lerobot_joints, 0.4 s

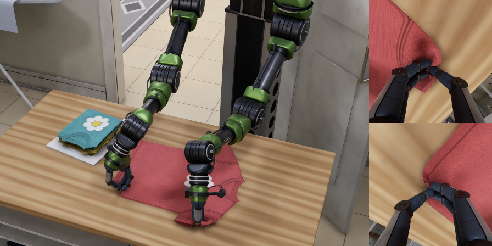R joints -16 58 40 -29 -70 -132, 801 -66 18, 0 0 -100, -88 48 0, 0, tips 0 -2 145, 12 8 146, -12 11 147. L joints -1 50 55 -20 -70 -149, 798 243 18, 1 0 -100, 87 49 0, 0, tips 0 4 145, 12 -8 147, -12 -8 146. Torso joints 476. Base. Camera 1895 840 1293, -70 -41 -58, -52 86 1
{"right_j1.pos": -16.0, "right_j2.pos": 58.1, "right_j3.pos": 40.2, "right_j4.pos": -28.9, "right_j5.pos": -69.9, "right_j6.pos": -131.8, "right_grip.pos": 0, "right_thumb_x.pos": 0.0, "right_thumb_y.pos": -2.1, "right_thumb_z.pos": 145.2, "right_index_x.pos": 11.5, "right_index_y.pos": 8.4, "right_index_z.pos": 146.5, "right_middle_x.pos": -11.5, "right_middle_y.pos": 10.5, "right_middle_z.pos": 146.9, "left_j1.pos": -1.0, "left_j2.pos": 50.3, "left_j3.pos": 55.3, "left_j4.pos": -19.9, "left_j5.pos": -70.4, "left_j6.pos": -149.0, "left_grip.pos": 0, "left_thumb_x.pos": 0.0, "left_thumb_y.pos": 4.4, "left_thumb_z.pos": 145.5, "left_index_x.pos": 11.5, "left_index_y.pos": -8.1, "left_index_z.pos": 146.8, "left_middle_x.pos": -11.5, "left_middle_y.pos": -8.3, "left_middle_z.pos": 146.5, "t1.pos": 475.6, "forward.pos": 0.0, "left.pos": 0.0, "turn_left.pos": 0.0}

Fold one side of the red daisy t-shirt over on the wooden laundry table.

{"right_j1.pos": -16.0, "right_j2.pos": 57.6, "right_j3.pos": 41.7, "right_j4.pos": -28.9, "right_j5.pos": -70.8, "right_j6.pos": -132.4, "right_grip.pos": 0, "right_thumb_x.pos": 0.0, "right_thumb_y.pos": 29.5, "right_thumb_z.pos": 122.4, "right_index_x.pos": 11.5, "right_index_y.pos": -17.4, "right_index_z.pos": 132.3, "right_middle_x.pos": -11.5, "right_middle_y.pos": -17.7, "right_middle_z.pos": 132.4, "left_j1.pos": -1.0, "left_j2.pos": 50.2, "left_j3.pos": 56.9, "left_j4.pos": -19.7, "left_j5.pos": -71.7, "left_j6.pos": -149.6, "left_grip.pos": 0, "left_thumb_x.pos": 0.0, "left_thumb_y.pos": -28.2, "left_thumb_z.pos": 122.9, "left_index_x.pos": 11.5, "left_index_y.pos": 18.0, "left_index_z.pos": 131.9, "left_middle_x.pos": -11.5, "left_middle_y.pos": 18.4, "left_middle_z.pos": 132.6, "t1.pos": 475.4, "forward.pos": 0.0, "left.pos": 0.0, "turn_left.pos": 0.0}
